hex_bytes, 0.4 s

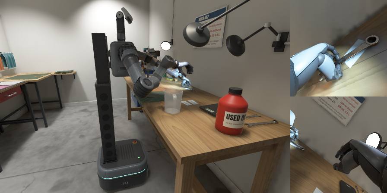R 328 166 1104, 52 82 23, 76 -57 32, 20, tips 17 29 124, 25 65 125, 6 65 124, -14 66 121. L 455 391 1528, 0 100 1, -93 1 -37, 4, tips 17 -32 106, 25 -63 108, 6 -44 67, -13 -41 60. Base. Camera 389, 0 31 95, 100 0 0

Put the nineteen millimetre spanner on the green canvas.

800800800800800800CBB8008008008008008008008008008008008008027FF7D4800800800FFF8008008008008008008007F27D77FF7F37E1800800800
